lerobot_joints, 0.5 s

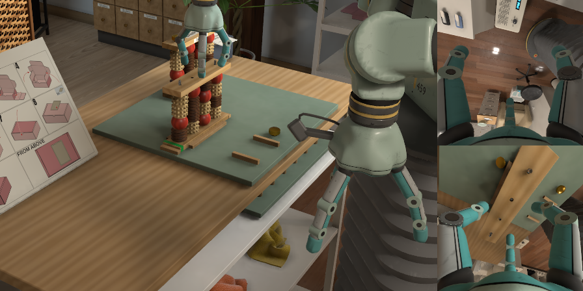R joints 104 72 -99 97 -123 114 30, 449 -462 204, 0 0 -100, -74 67 0, 82, tips 0 -50 147, 42 25 147, -42 25 147. L joints -22 126 28 115 -87 92 -81, 390 357 310, 0 0 -100, 0 -100 0, 142, tips 0 82 147, 71 -41 147, -71 -41 147. Torso joints 428. Base. Camera 731 1064 826, -19 -86 -48, -98 19 3
{"right_j1.pos": 103.7, "right_j2.pos": 71.6, "right_j3.pos": -98.9, "right_j4.pos": 97.2, "right_j5.pos": -122.8, "right_j6.pos": 114.0, "right_j7.pos": 30.1, "right_grip.pos": 58, "right_thumb_x.pos": 0.0, "right_thumb_y.pos": -49.6, "right_thumb_z.pos": 146.9, "right_index_x.pos": 42.1, "right_index_y.pos": 24.9, "right_index_z.pos": 147.0, "right_middle_x.pos": -42.2, "right_middle_y.pos": 24.6, "right_middle_z.pos": 146.8, "left_j1.pos": -22.3, "left_j2.pos": 126.3, "left_j3.pos": 27.8, "left_j4.pos": 114.7, "left_j5.pos": -86.6, "left_j6.pos": 92.4, "left_j7.pos": -80.5, "left_grip.pos": 100, "left_thumb_x.pos": 0.0, "left_thumb_y.pos": 82.0, "left_thumb_z.pos": 146.6, "left_index_x.pos": 71.1, "left_index_y.pos": -41.0, "left_index_z.pos": 146.5, "left_middle_x.pos": -71.1, "left_middle_y.pos": -41.0, "left_middle_z.pos": 146.5, "t1.pos": 427.5, "forward.pos": 0.0, "left.pos": 0.0, "turn_left.pos": 0.0}

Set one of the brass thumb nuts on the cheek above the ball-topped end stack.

{"right_j1.pos": 106.4, "right_j2.pos": 71.0, "right_j3.pos": -100.2, "right_j4.pos": 94.2, "right_j5.pos": -122.7, "right_j6.pos": 116.5, "right_j7.pos": 19.0, "right_grip.pos": 43, "right_thumb_x.pos": 0.0, "right_thumb_y.pos": -37.7, "right_thumb_z.pos": 146.9, "right_index_x.pos": 32.5, "right_index_y.pos": 18.7, "right_index_z.pos": 147.0, "right_middle_x.pos": -32.6, "right_middle_y.pos": 18.5, "right_middle_z.pos": 146.8, "left_j1.pos": -22.3, "left_j2.pos": 126.3, "left_j3.pos": 27.8, "left_j4.pos": 114.7, "left_j5.pos": -86.6, "left_j6.pos": 92.4, "left_j7.pos": -80.5, "left_grip.pos": 100, "left_thumb_x.pos": 0.0, "left_thumb_y.pos": 82.0, "left_thumb_z.pos": 146.6, "left_index_x.pos": 71.1, "left_index_y.pos": -41.0, "left_index_z.pos": 146.5, "left_middle_x.pos": -71.1, "left_middle_y.pos": -41.0, "left_middle_z.pos": 146.5, "t1.pos": 427.5, "forward.pos": 0.2, "left.pos": -0.1, "turn_left.pos": 0.0}
